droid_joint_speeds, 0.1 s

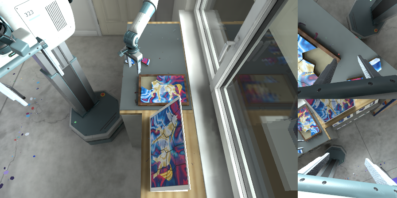R joints 130 50 -99 118 -57 98 -112, 458 -251 561, 0 0 -100, 0 -100 0, 128. L joints 66 57 -108 132 -127 72 -14, 370 273 74, 0 0 -100, -99 12 0, 75. Torso joints 934. Base. Camera 905 -302 1004, -29 40 -87, 81 58 0

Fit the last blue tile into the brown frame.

[0.00, 0.00, 0.00, 0.00, 0.00, 0.00, 0.00, 0.00, -0.53, 0.49, 0.17, 0.28, -0.42, -0.05, 1.60, 0.41, 0.000, 0.000, 0.000, 0.00]
